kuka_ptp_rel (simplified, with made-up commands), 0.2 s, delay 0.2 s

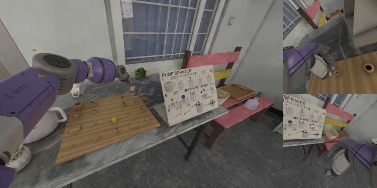R joints 149 69 -82 108 85 -87 38, 522 -301 302, 0 0 -100, 100 0 0, 36, tips 14 21 124, 23 72 125, 7 72 125, -10 40 66. L joints 138 41 -129 54 -47 37 154, 711 322 70, 0 0 -100, -93 37 0, 3, tips 15 -36 124, 24 -57 125, 6 -51 125, -10 -43 56. Torso joints 287. Base. Head 25 32. Camera 203 38 441, 77 36 -53, 43 -90 0

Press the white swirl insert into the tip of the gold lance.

R: GRIP(36.0)
L: PTP_REL {A1 2.85, A2 -0.04, A3 -0.15, A4 0.05, A5 -0.37, A6 2.62, A7 1.00}
L: GRIP(0.0)
